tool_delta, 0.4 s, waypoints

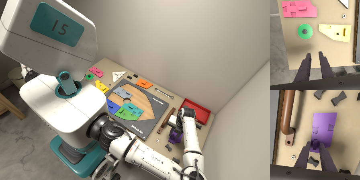R 283 840 347, 0 100 -1, 86 0 -51, 28. L -356 744 765, 0 100 0, 85 0 -52, 24. Base. Camera 882, 4 76 64, 100 -5 0

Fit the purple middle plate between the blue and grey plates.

R500500518500500500500 L500500500500500500500 B500500500
